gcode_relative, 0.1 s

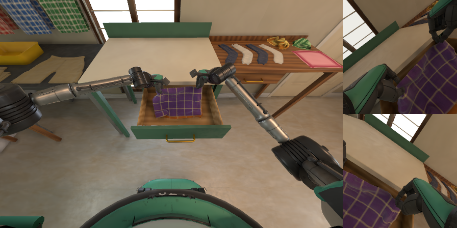R 615 -147 867, 14 11 -98, 99 3 15, 0, tips 15 43 123, 19 53 125, 6 45 63, -10 43 56, -22 42 51. L 602 57 846, 11 -14 -98, -96 25 -14, 0, tips 15 -39 124, 17 -53 125, 6 -45 63, -10 -43 56, -22 -42 51. Base. Head 0 48. Camera 127 0 1293, 58 0 -82, 0 -100 0

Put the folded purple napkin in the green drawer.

T1 G91 G1 X1.0 Y0.0 Z-3.2 A0.0 B0.3 C0.3 S0.0
T2 G91 G1 X2.0 Y0.0 Z-3.2 A0.3 B0.3 C0.5 S0.2
